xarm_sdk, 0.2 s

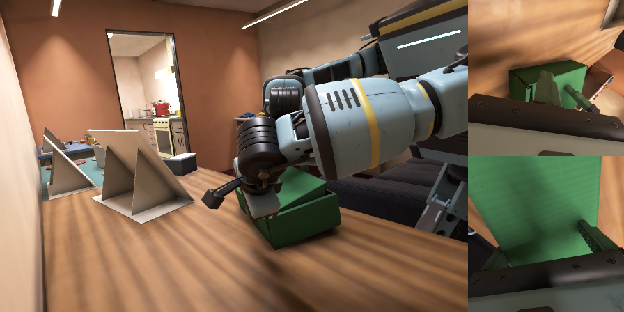R 528 -29 94, 10 1 -99, 99 8 10, 106. L 638 83 95, -4 -68 -73, 9 -73 68, 0. Base. Camera 748 593 321, -16 -97 -21, -98 19 -11
right.set_servo_cartesian([527.6, -29.4, 94.0, 174.0, -0.4, 94.8])
right.set_gripper_position(823)
left.set_servo_cartesian([638.2, 83.4, 94.6, 137.3, 5.1, 2.4])
left.set_gripper_position(0)
base.move(0.0, 0.0, 0.0)

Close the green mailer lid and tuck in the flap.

right.set_servo_cartesian([524.1, -30.9, 81.0, 178.2, -0.2, 95.2])
right.set_gripper_position(608)
left.set_servo_cartesian([626.9, 79.5, 124.1, 140.5, 1.9, 4.2])
left.set_gripper_position(1)
base.move(0.2, -0.1, 0.0)
